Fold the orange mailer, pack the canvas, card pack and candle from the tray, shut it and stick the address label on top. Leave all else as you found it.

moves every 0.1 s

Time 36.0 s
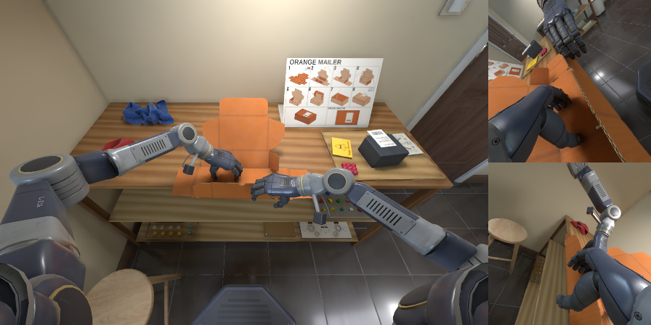C551 R517642324470595508408469524062t515509624i520585625m504585625r488586622l475586609e612601264 L482650354501600504400501501063t515493625i521415626m504415625r488414622l473412609e405581302 E500550

R499498527495501481500l496501500
R499502527495501482500 Lt499489500
R499502518497501489500l495502500
R500502508l499501500 Li500501500
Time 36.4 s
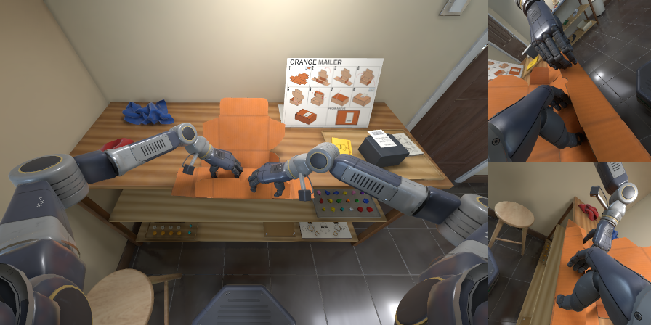C551 R517641333493600502404493526062t515509624i520585625m504585625r489585622l471587609e609589283 L482650354501600504400501501063t515492624i521414626m504415625r488414622l473412609e405580302 E500550

Rl501501500 Li500502500
Rr498501500l502500500
R501501500 Lm501500500
R504491491 Li500503500
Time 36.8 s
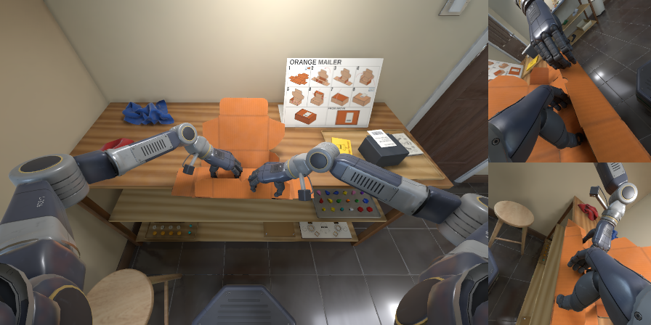C551 R517641333493600503404493526062t515509624i520585625m504585625r488586621l472588609e609588283 L482650354501600504400501501063t515492624i521414625m504415625r488414622l473412609e405580302 E500550

R510481480499500500500r498501500 Lt498489500
R521477473 Lt498488500
R531480470499499501500e525491459
R534495470501496506500e521505444
